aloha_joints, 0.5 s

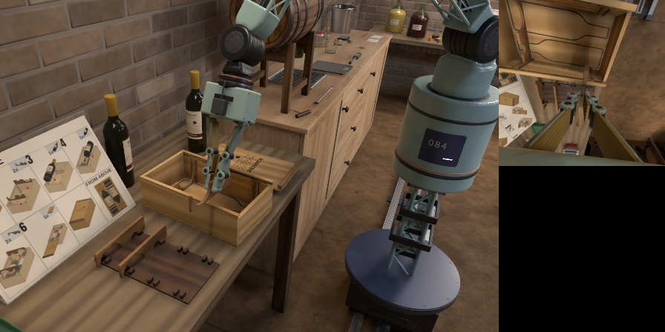R joints 41 48 103 58 19 -92, 763 -515 182, 42 0 -91, 5 100 2, 7. Torso joints 241. Camera 1475 -87 730, -78 -36 -52, -44 90 3
[0.718, 0.831, 1.789, 1.016, 0.336, -1.602, 0.04, 0.241]

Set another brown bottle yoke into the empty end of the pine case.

[0.748, 0.783, 1.987, 1.227, 0.240, -1.846, 0.00, 0.241]
